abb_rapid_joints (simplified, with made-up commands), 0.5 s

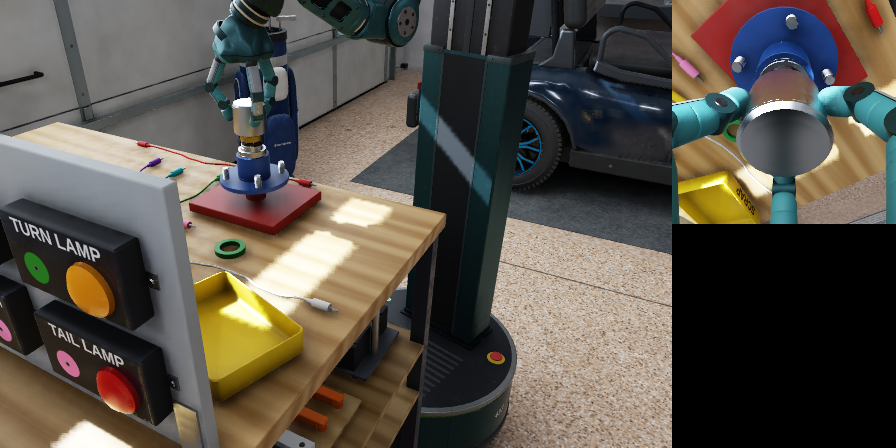R joints 3 15 105 -29 -91 -139, 492 -75 1021, 0 0 -100, -61 79 0, 50, tips 0 -33 151, 30 17 152, -28 16 151. Torso joints 835. Base. Camera 1040 665 1308, -63 -61 -49, -70 72 0
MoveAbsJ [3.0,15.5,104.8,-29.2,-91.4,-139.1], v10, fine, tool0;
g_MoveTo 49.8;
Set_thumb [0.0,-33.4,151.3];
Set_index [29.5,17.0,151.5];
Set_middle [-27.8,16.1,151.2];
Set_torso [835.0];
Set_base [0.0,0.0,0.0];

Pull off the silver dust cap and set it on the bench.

MoveAbsJ [-6.1,17.6,103.1,-29.4,-91.7,-139.0], v150, fine, tool0;
g_MoveTo 34.6;
Set_thumb [0.0,3.6,131.3];
Set_index [-15.5,-8.9,118.5];
Set_middle [15.2,-8.9,119.2];
Set_base [-0.1,0.0,0.0];
